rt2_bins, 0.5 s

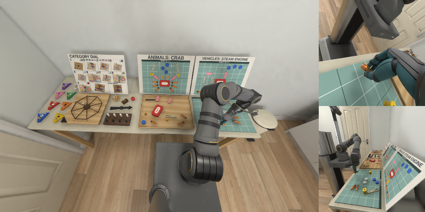R 324 -235 66, -1 0 -100, -52 85 1, 9, tips 13 30 104, 18 51 105, 4 52 105. Base. Camera 11 161 700, 56 2 -83, 4 -100 0

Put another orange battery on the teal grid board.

0 129 53 111 128 128 164 255 128 127 129 128 127 127 128 128 128 128 128 128
